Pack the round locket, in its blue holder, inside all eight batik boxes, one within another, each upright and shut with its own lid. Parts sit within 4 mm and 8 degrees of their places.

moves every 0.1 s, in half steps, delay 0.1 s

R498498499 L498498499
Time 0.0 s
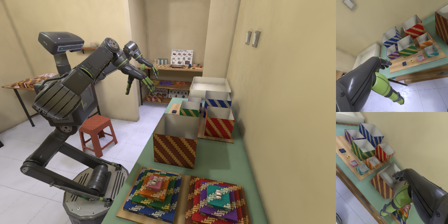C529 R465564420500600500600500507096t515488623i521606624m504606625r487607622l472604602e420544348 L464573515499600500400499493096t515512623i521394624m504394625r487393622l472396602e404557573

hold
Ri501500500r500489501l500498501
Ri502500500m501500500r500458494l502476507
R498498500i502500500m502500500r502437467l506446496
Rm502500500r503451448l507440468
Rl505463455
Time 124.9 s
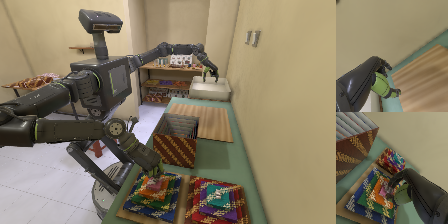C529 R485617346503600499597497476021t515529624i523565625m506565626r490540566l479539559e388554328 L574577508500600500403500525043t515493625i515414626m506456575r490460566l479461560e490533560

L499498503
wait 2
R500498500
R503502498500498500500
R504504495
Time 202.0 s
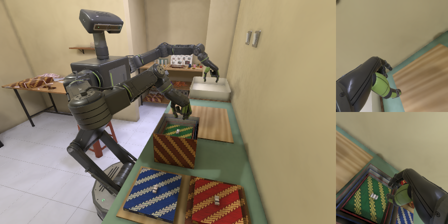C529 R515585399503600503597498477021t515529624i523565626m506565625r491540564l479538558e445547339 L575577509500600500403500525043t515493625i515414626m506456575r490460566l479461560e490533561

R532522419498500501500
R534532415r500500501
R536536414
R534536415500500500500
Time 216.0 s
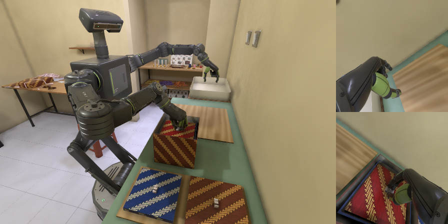C529 R513605405505600504597496477009t515534624i524558626m506558625r491540559l479538554e447556341 L575577509500600500403500525043t515493625i515414626m506456575r490460566l479461560e490532561

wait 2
Rt501508498i499496499m500497499
R498496501t500499500i500499500m500499500
R500494500t500498500i500502500m500502500
R499490498t500496500i500504500m500504500
R497482499t500496500i500509499m500506500r500500502l500500501
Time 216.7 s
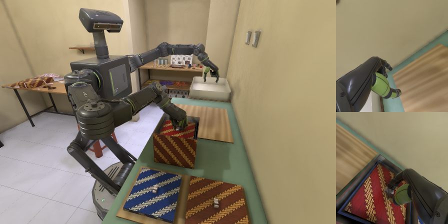C529 R513605405505600504597496477013t515531624i524559627m507560625r491540559l479538554e448556341 L575577509500600500403500525043t515493625i515414626m506456575r490460566l479461560e490532561

R497470499i500506499m500504500l500500503
R497448499t500499500i500503499
R497430495i500499500r500500502
R491424482501500502500l500500501
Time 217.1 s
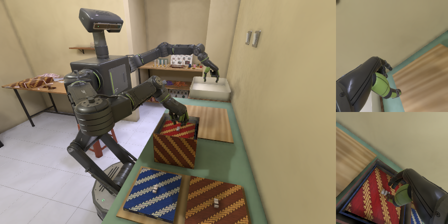C529 R513596405505600504597496477022t515528624i524566625m507564625r491540561l479538557e448553341 L575577509500600500403500525043t515493625i515414626m506456575r490460566l479461560e490532561

R485430465499500503500r500500502l500500501
R477454444r500500502
R470482429498500501500l501501501
R466514420499500503500r499500502
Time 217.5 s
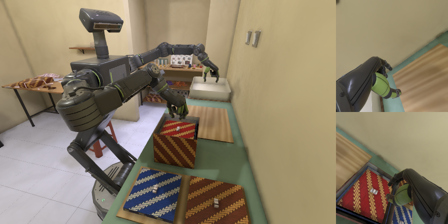C529 R509584396504600504597497477021t515529624i524565626m507565625r491540564l479538558e441547337 L575577509500600500403500525043t515493625i515414626m506456575r490460566l479461560e490532561

R465536414499500503500l500501501
R462548413r500500502
R463550415498500501500r500500501l500500501
R465556418
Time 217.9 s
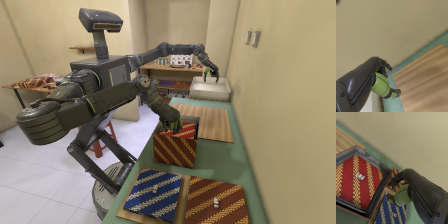C529 R501592377503600503597498477021t515529624i524565626m507565625r490540566l479539559e422551329 L574577508500600500403500525043t515493625i515414626m506456575r490460566l479461560e490532561

R468564426499498503500
R470568429
R470570429498500501500
R470572429497500502500
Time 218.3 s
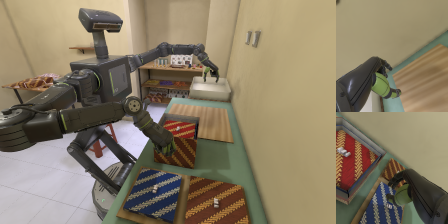C529 R494607360501600503597500477021t515529624i524565626m507565625r490540566l479539560e404554327 L574577508500600500403500525043t515493625i515414626m506456575r490460566l479461560e490532561

R469572432
R473566442
R477562453
R487552472
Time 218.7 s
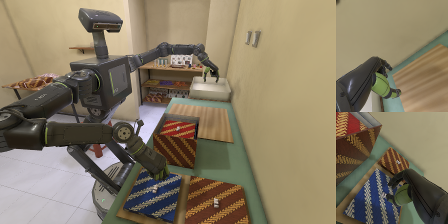C529 R488623346500600501597500478021t515529624i524565626m507565625r490540566l479539560e394555327 L574577508500600501403500525043t515493625i515414626m506456575r490460566l479461560e490532561

R495540492498500501500
R498522501
R498510501
hold
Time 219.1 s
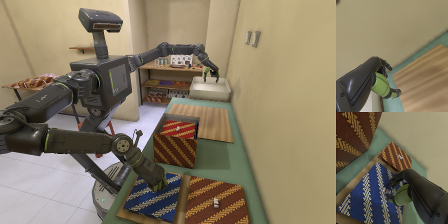C529 R487631344499600501597501478021t515529624i524565626m507565625r490540566l479539560e394556327 L575577508500600501403500525043t515493625i515414626m506456575r490460566l479461560e490532561

hold
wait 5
R499498503
hold
hold
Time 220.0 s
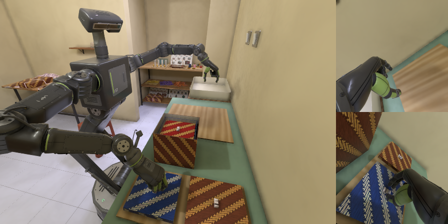C529 R487631344499600501597501478021t515529624i524565626m507565625r490540566l479539560e394556327 L574577508500600501403500525043t515493625i515414626m506456575r490460566l479461560e490532561

hold
R500500500
R501504502
R499508503
R498508501
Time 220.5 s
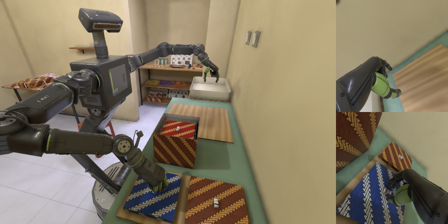C529 R488632344499600501597501478021t515529624i524565626m507565625r490540566l479539560e395557327 L574577508500600501403500525043t515493625i515414626m506456575r490460566l479461560e490532561

R498506501
R498506501
R498508501
R498508501
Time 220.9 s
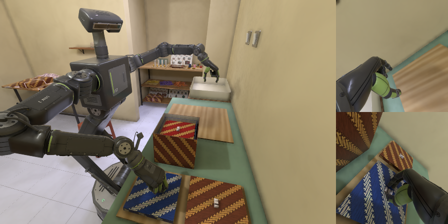C529 R488634344499600501597501478021t515529624i524565626m507565625r490540566l479539560e395557327 L574577508500600501403500525043t515493625i515414626m506456575r490460566l479461560e490532561

R498506501
R498506501
R498508501
R498498501
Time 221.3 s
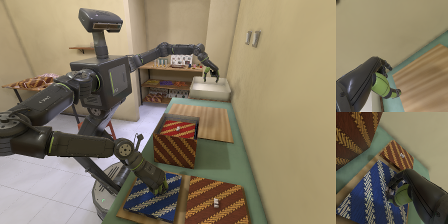C529 R488636344500600501597500478021t515529624i524564625m507565625r490540566l479539560e396558327 L574577508500600501403500525043t515493625i515414626m506456575r490460566l479461560e490532561

hold
Ri500501500
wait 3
Rt500505500i500495500m500495500
hold
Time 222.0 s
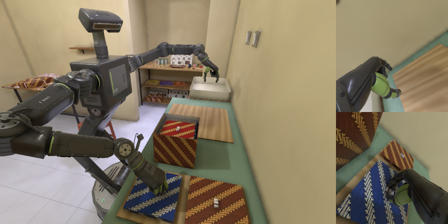C529 R488636344499600501597501478021t515529624i524565625m507564625r490540566l479539560e396558327 L574577508500600501403500525043t515493625i515414626m506456575r490460566l479461560e490532561

Rt500505500i500494500m500495500
R498496501t501500500i500494500m500495500
Rt500499500i500494500m500495500
Rt500504499i500498499m500499499
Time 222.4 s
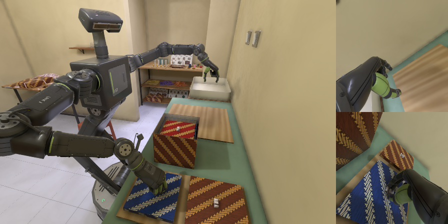C529 R488635344499600501597501478012t515532625i524559626m507559626r490540566l479539560e396558327 L574577508500600501403500525043t515493625i515414626m506456575r490460566l479461560e490532561

Rt501512496i499498498m499499498r500500498l500501498
R498498501t502519494i499496497m499497497r500500497l501500497
Ri499493498m499493497r500500497l501500497
Ri498492498r500500497l501501497
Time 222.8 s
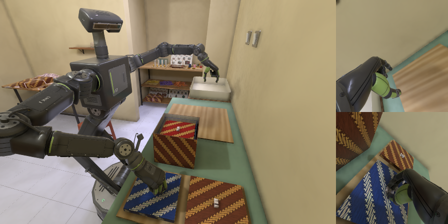C529 R488635344499600501597501478010t515534624i524559625m506559625r490540564l479539558e396558327 L574577508500600501403500525043t515493625i515414626m506456575r490460566l479461560e490532561

Rt502514496i498492497r500500497l501500497
Rr500500497l500500498
Rr500500497l500500498
Rt502515495l501499500
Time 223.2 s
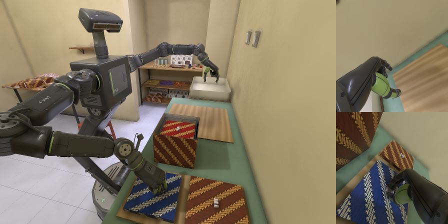C529 R488635344499600501597501478009t515534624i523558625m506558625r490540560l479539554e396558327 L574577508500600501403500525043t515493625i515414626m506456575r490460566l479461560e490532561

hold
hold
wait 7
R498488501
R498474501
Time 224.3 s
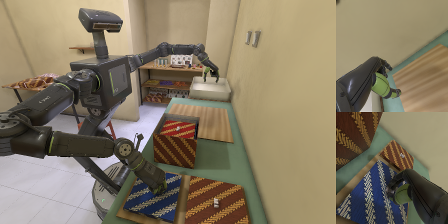C529 R488635344499600501597501478009t515534624i523558625m506558625r490540559l480538554e396558327 L574577508500600501403500525043t515493625i515414626m506456575r490460566l479461560e490532561

R499454503
R501434506
R502416511
R505404516
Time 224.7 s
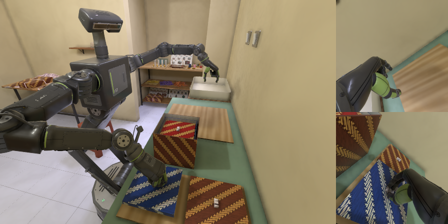C529 R488624345500600501597501477009t515534624i523558625m506558625r490540559l480538554e394556327 L574577508500600501403500525043t515493625i515414626m506456575r490460566l479461560e490532561

R505400516
R505400516
R506404520499500498500
R509414525
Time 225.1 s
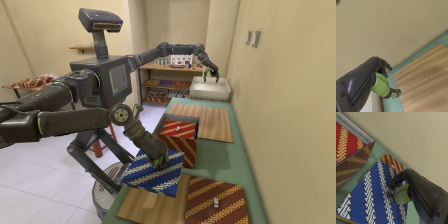C529 R490602348500600500597500477009t515534624i523558625m506558625r490540559l480538554e393553327 L574577508500600501403500525043t515493625i515414626m506456575r490460566l479461560e490532561

R515432543
R522446562497500499500
R529456576e578492501 Le502502499
R533460586497500499500e590490505
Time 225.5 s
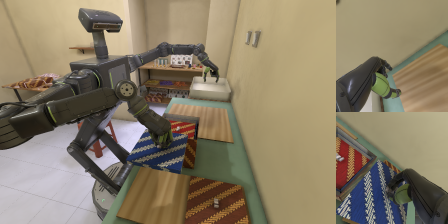C529 R494588359501600499597499477009t515534624i523558625m506558625r490540559l480538554e401552327 L574577508500600501403500525043t515493625i515414626m506456575r490460566l479461560e490532561

R532462589496500498500e596484513
R532464589e601484522
R532462589497500499500
R532462589496500498500
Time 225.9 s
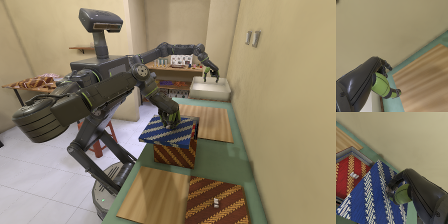C529 R502581378502600497597498477009t515534624i523558625m506558625r490540559l480538554e421549329 L575577508500600501403500525043t515493625i515414626m506456575r490460566l479461560e490532561

R530464585
R529472581499500498500
R526494576499500498500
R523520566498500497500
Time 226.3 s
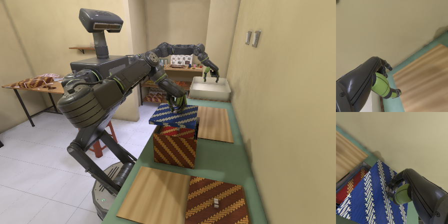C529 R509574396503600495597496477009t515534624i523558625m506558625r490540559l480538554e442544338 L575577508500600501403500525043t515493625i515414626m506456575r490460566l479461560e490532561

R515542547
R508556528
R502552511500500500500
R497540502
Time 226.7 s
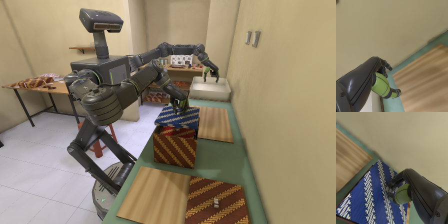C529 R513586406504600494597495477009t515534624i523558625m506558625r490540559l480538554e453549345 L575577509500600500403500525043t515493625i515414626m506456575r490460566l479461560e490532561

R497522499
R496510498
hold
R497498499
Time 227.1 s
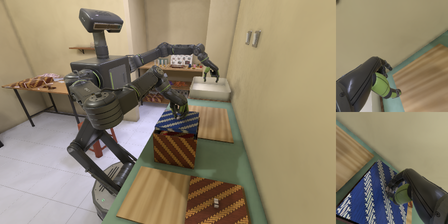C529 R513589406504600494597495477009t515534624i523558625m506558625r490540559l480538554e453550345 L574577509500600500403500525043t515493625i515414626m506456575r490460566l479461560e490532561

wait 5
R496498498
hold
hold
hold
R497500499
R497502499497500499500
R497504499
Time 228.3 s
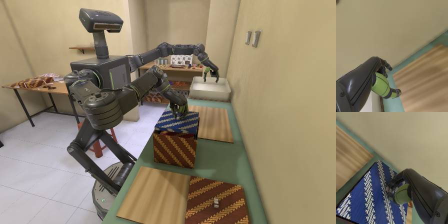C529 R513589406504600494597495477009t515534624i523558625m506558625r490540559l480538554e453551344 L575577509500600500403500525043t515493625i515414626m506456575r490460566l479461560e490532561

R497506499
R497508499499500498500
R496506498
R497506499500500500500
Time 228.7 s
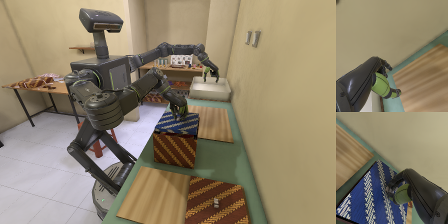C529 R513591406504600492597494477009t515534624i523558625m506558625r490540559l480538554e453551345 L575577509500600500403500525043t515493625i515414626m506456575r490460566l479461560e490532561

R497508499
R497510502
R496508500500498500500
R496508500
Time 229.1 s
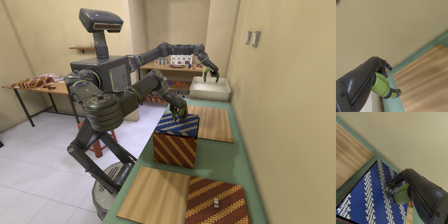C529 R512594406504600492597494478009t515534624i523558625m506558625r490540559l480538554e453553345 L575577509500600500403500525043t515493625i515414626m506456575r490460566l479461560e490532561

R497508499
R497508499
R500508496
R501508494
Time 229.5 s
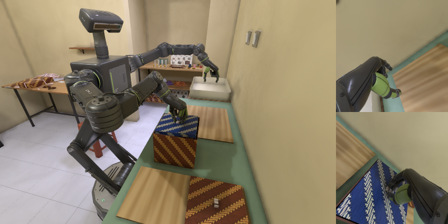C529 R512595406504600492597494478009t515534624i523558625m506558625r490540559l480538554e453553345 L575577509500600500403500525043t515493625i515414626m506456575r490460566l479461560e490532561

R500508496503500501500
R498508497
R498510497503500501500
R498510497504500502500
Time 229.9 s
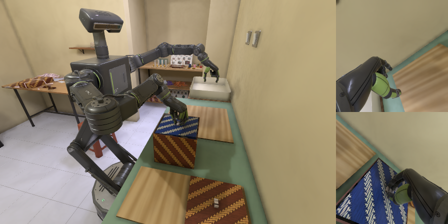C529 R513598405504600494598495478009t515534624i523558625m506558625r490540559l480538554e452555344 L575577509500600500403500525043t515493625i515414626m506456575r490460566l479461560e490532561

R498508497504500502500
R499506498504500502500
R499506498504500502500
R499504498507500503500
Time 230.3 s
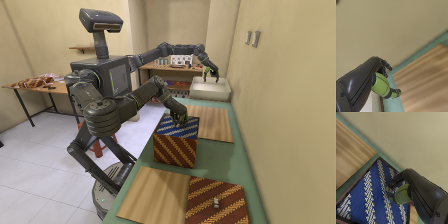C529 R513600405502600496598497478009t515534624i523558625m506558625r490540559l480538554e451556344 L575577509500600500403500525043t515493625i515414626m506456575r490460566l479461560e490532561

hold
R496500498
hold
R497498499
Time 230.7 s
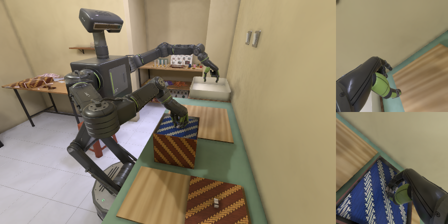C529 R513601405500600499598499478009t515534624i523558625m506558625r490540559l480538554e450557343 L575577509500600500403500525043t515493625i515414626m506456575r490460566l479461560e490532561

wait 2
Rt502512496i499494498m500495498l500499500
R497496499t501505499i500498499m500498499l500499500
R497494499t500499500i500501500m500501500l500501500
R497490499t500497500i500503500m500503500l500501500
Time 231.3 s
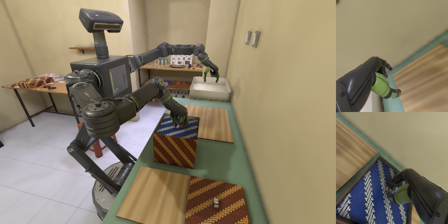C529 R513601405500600499598499478010t515533624i524559625m506559625r490540559l479538554e450557343 L575577509500600500403500525043t515493625i515414626m506456575r490460566l479461560e490532561

R497482499t500496500i500504500m500504500
R499472498
R500454496i500503500m500503500r500500502l501500502
R501438490r500500504l500500503
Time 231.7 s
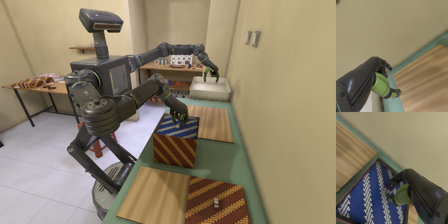C529 R513595405501600499598499478019t515530624i524563625m506563625r490540559l479539554e450554343 L575577509500600500403500525043t515493625i515414626m506456575r490460566l479461560e490532561

R509436473r500499503l500500503
R518446453m500501500r500500502l500500503
R525474435r500500502l500501503
R529502423r500500502l501500502
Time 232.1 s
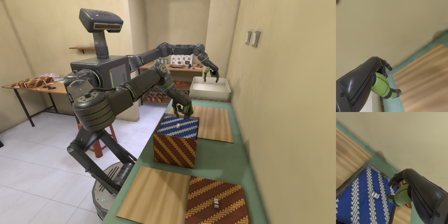C529 R516584398501600499598499478020t515529624i524564625m506565625r490540563l479539558e448549341 L575577509500600500403500525043t515493625i515414626m506456575r490460566l479461560e490532561

R531522414r500500502l500500501
R535532412500502500500r500500502
R535536412
R535536412502500499500r500501501
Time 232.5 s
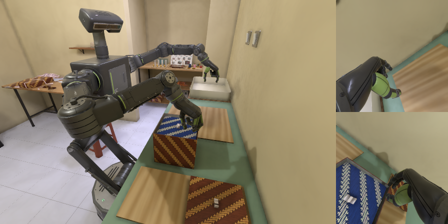C529 R524590379500600499597500478020t515529624i524564625m506565625r490540565l478539559e441552336 L574577508500600500403500525043t515493625i515414626m506456575r490460566l479461560e490532561

R533542413
R532548419
R531552422
R531556422
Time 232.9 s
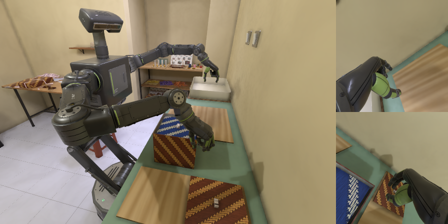C529 R531600360500600500598500478020t515529624i524564625m506565625r490540566l478539559e437556334 L574577508500600500403500525043t515493625i515414626m506456575r490460566l479461560e490532561

R529558423500502500500
R530558424
R531556426502500499500
R531556429
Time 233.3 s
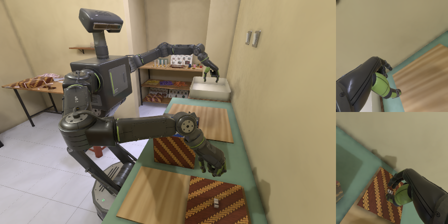C529 R538613343499600500597501477020t515529624i524564625m506565625r490540566l478539559e438561336 L574577508500600501403500525043t515493625i515414626m506456575r490460566l479461560e490532561

R524556440
R517554456
R510546478
R503536493
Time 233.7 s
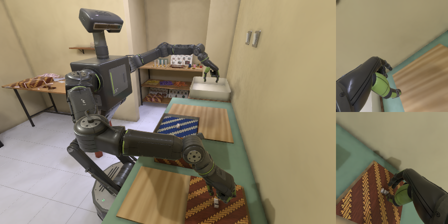C529 R543626330499600501597501477020t515529624i524564625m506565625r490540566l478539559e444566340 L575577508500600501403500525043t515493625i515414626m506456575r490460566l479461560e490532561

R500522500
R499510503
hold
hold
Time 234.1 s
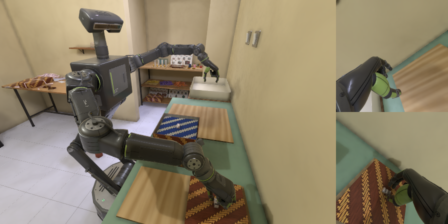C529 R544631330499600501597501477020t515529624i524564625m506565625r490540566l478539559e445569341 L574577508500600500403500525043t515493625i515414626m506456575r490460566l479461560e490532561

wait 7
R497500502
R497504502
R498508501
R498508501
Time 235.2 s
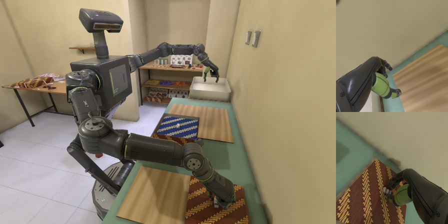C529 R544631330499600501597501477020t515529624i524564625m506565625r490540566l478539559e445569341 L574577508500600500403500525043t515493625i515414626m506456575r490460566l479461560e490532561

R498508501
R498506501
R498506501
R498506501
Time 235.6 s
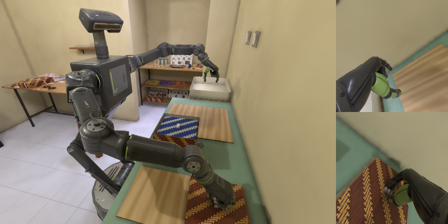C529 R544633330499600501597501477020t515529624i524564625m506565625r490540566l478539559e445570342 L575577508500600501403500525043t515493625i515414626m506456575r490460566l479461560e490532561

R498506501
R497506502
R497508502
R497508499
